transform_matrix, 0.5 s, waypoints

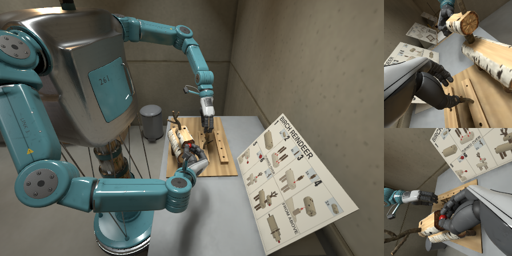R 439 -91 1013, -52 86 0, 74 45 -50, 8, tips 15 34 123, 23 56 124, 7 59 125. L 461 116 961, -2 -5 -100, -48 88 -3, 34, tips 15 -23 124, 24 -72 126, 7 -72 125. Base. Camera 550 -574 1460, -17 79 -59, 97 22 1
right matrix: 0.429 0.740 -0.518 0.439 0.259 0.449 0.855 -0.091 0.865 -0.501 0.001 1.013; gripper: 0.008; thumb: 0.015 0.034 0.123; index: 0.023 0.056 0.124; middle: 0.007 0.059 0.125
left matrix: -0.876 -0.482 -0.022 0.461 -0.481 0.876 -0.047 0.116 0.042 -0.031 -0.999 0.961; gripper: 0.034; thumb: 0.015 -0.023 0.124; index: 0.024 -0.072 0.126; middle: 0.007 -0.072 0.125
base: 0.000 0.000 0.000

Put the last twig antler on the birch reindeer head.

right matrix: 0.429 0.740 -0.519 0.439 0.258 0.450 0.855 -0.091 0.866 -0.501 0.002 1.013; gripper: 0.000; thumb: 0.017 0.052 0.117; index: 0.022 0.048 0.121; middle: 0.007 0.051 0.121
left matrix: -0.880 -0.475 -0.017 0.462 -0.474 0.879 -0.047 0.116 0.037 -0.033 -0.999 0.850
